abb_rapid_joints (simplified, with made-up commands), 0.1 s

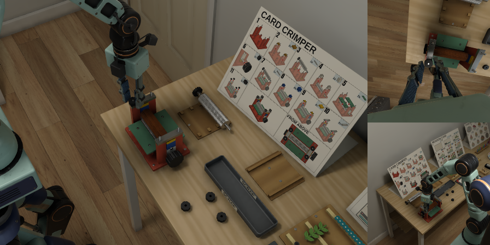R joints 3 19 6 124 -3 37 -19, 421 17 142, 1 0 -100, 41 -91 0, 33. Torso joints 376. Base. Camera 63 -766 1104, 35 51 -78, 83 -56 1
MoveAbsJ [3.0,19.2,6.2,123.6,-3.4,36.9,-18.6], v10, fine, tool0;
g_MoveTo 32.7;
Set_torso [376.3];
Set_base [0.0,0.0,0.0];

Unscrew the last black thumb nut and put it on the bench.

MoveAbsJ [-3.0,19.2,-0.4,123.6,0.0,36.8,8.0], v300, fine, tool0;
Set_base [0.1,-0.1,0.0];
